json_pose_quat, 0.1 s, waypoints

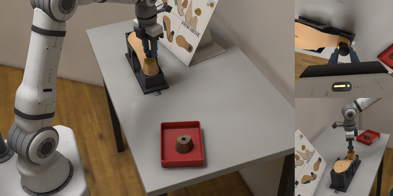R 509 294 148, 0 0 -100, 37 -93 0, 34. Camera 196 -874 957, 18 74 -65, 95 -30 -9
{"arm": {"position": [0.509, 0.294, 0.148], "rotation": [0.000, 0.982, 0.186, -0.001], "gripper": 0.034}}

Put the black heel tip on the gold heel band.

{"arm": {"position": [0.508, 0.297, 0.140], "rotation": [0.001, 0.981, 0.196, 0.001], "gripper": 0.000}}
